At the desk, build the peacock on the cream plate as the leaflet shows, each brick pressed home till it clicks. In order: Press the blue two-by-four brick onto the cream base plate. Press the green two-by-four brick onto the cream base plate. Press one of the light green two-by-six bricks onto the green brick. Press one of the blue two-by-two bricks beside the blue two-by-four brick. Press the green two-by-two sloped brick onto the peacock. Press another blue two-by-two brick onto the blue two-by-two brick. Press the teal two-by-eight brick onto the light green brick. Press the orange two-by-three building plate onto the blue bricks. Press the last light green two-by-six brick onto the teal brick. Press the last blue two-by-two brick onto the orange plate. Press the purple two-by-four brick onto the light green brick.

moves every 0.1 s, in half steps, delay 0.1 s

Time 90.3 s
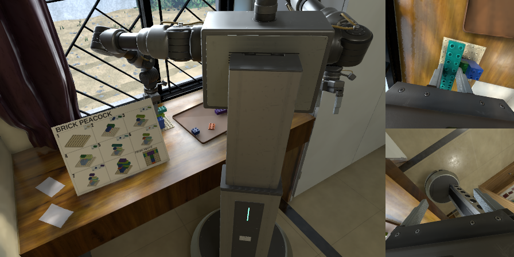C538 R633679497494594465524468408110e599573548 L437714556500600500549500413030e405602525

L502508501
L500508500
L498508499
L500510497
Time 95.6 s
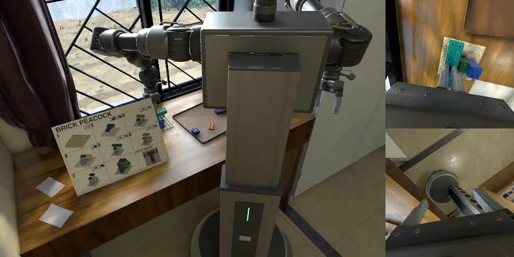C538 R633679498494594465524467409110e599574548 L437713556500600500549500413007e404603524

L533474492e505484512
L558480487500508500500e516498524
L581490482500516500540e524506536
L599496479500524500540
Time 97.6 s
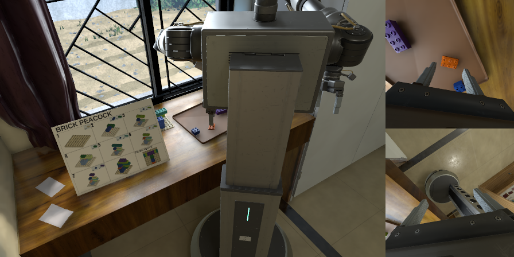C538 R633679497494594465524468408110e599573548 L512719538500600500484500401063e462622561

hold
hold
L499518502
L499536502
L499546502
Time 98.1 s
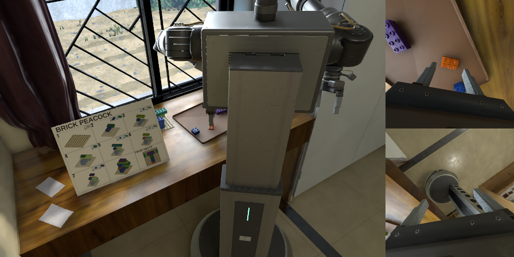C538 R633679497494594465524468408110e599573548 L512721539500600500485500401063e462623561

L500542500
L500530500
L501518498
L500508500
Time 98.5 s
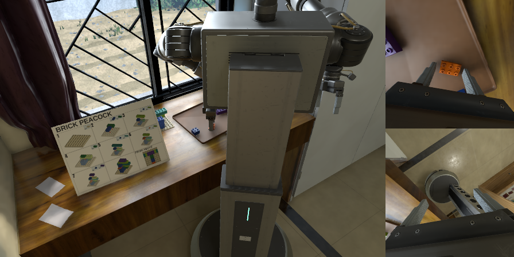C538 R633679497494594465524468408110e599573548 L512728539500600500485500401063e462628558

hold
hold
hold
L501500498500500500460
L501500498500500500460
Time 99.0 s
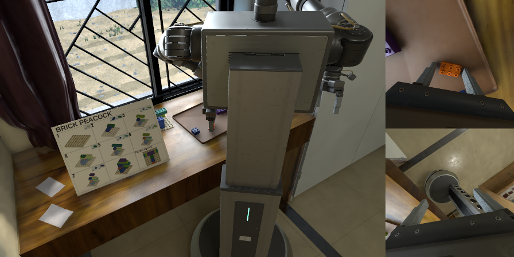C538 R633679497494594465524468408110e599573548 L512729539500600500485500401063e462629558

L500500500500500500460
hold
L500500500500500500460
L500500500500500500490
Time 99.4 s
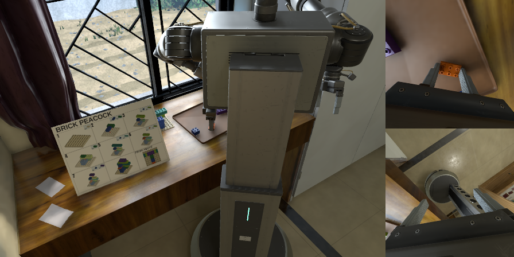C538 R633679497494594465524468408110e599573548 L512729539500600500485500401046e462629558

L500500500500500500490
L500500500500500500490
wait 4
L498480499e501482508
L494460500
L480438502500492500500
L463428500500484500500
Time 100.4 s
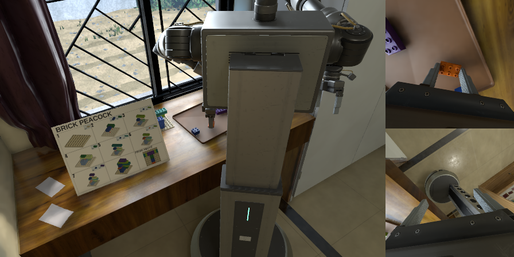C538 R633679497494594465524467408110e599573548 L511724539500600500485500401046e462626559

L436428501500476500500
L413438500499472502500
L397452502499472502500
L391466502500472500500
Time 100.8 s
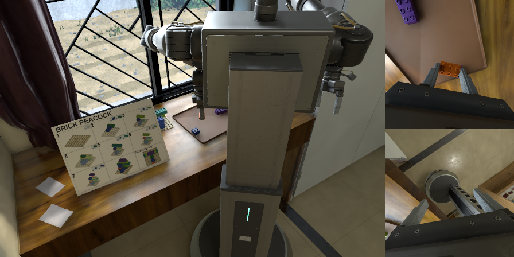C538 R633679497494594465524467408110e599573548 L498710539500600500502500400046e448615559

L387474501500470500500e374456433
L387480501500470500500e383456422
L388484502500470500500
L388490502500470500500
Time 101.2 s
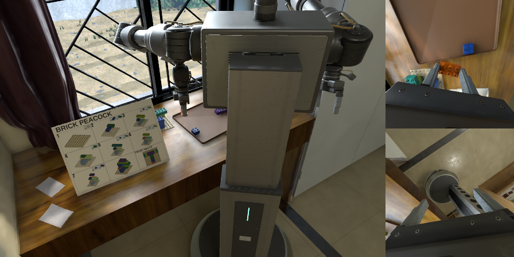C538 R633679497494594465524467408110e599573548 L474705539500600500523500403046e424606546

L391498502500472500500
L401506503500472500500
L419514502500474500500
L438520502500480500500
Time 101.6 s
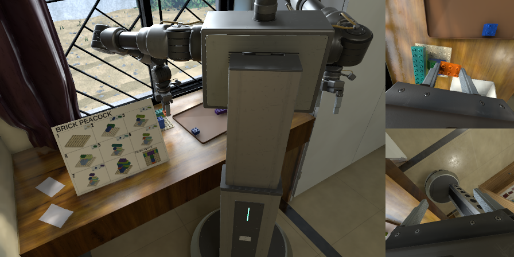C538 R633679497494594465524468408110e599573548 L453705540500600500542500409046e405601526

L462524502502488501500
L482524500
L493520499
L498514499
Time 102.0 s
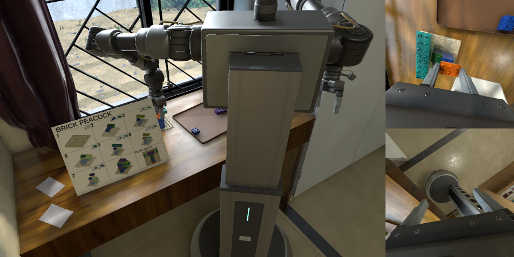C538 R633679497494594465524468408110e599573548 L446710540500600500549500413046e402601519

hold
L500502500
hold
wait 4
L503504500
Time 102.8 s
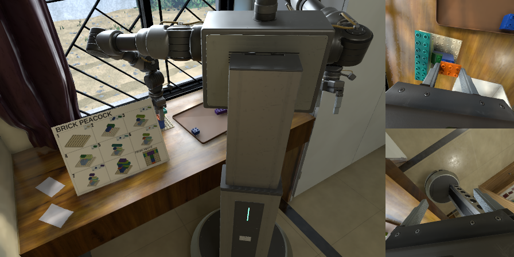C538 R633679497494594465524468408110e599573548 L446711540500600501549501413046e402602520

L503506500497500500500
L500508500
L500508500
L500508500
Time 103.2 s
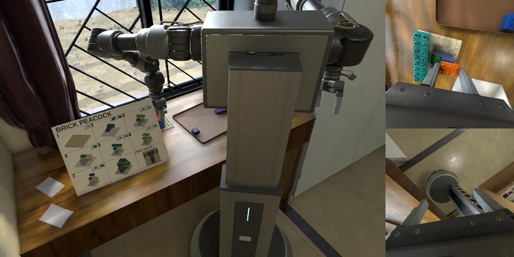C538 R633679497494594465524468408110e599573548 L446712540500600499549499413046e403603521

L500508500
L500510500
L500512500
L500516500
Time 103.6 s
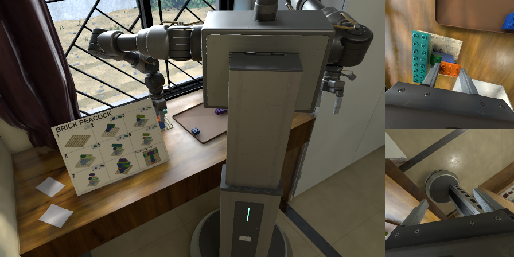C538 R633679497494594465524468408110e599573548 L446714540500600500549500413046e403603521

L500516500
L500514500
hold
hold
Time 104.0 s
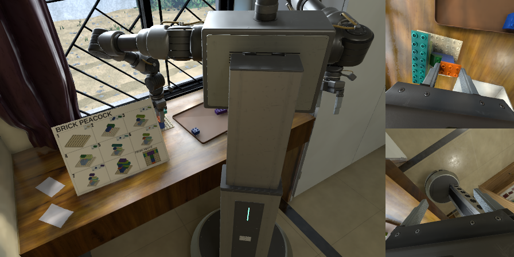C538 R633679497494594465524468408110e599574548 L446714540500600500549500413046e403604521

L500508500
L500502500
L500500500
L500500500500500500517
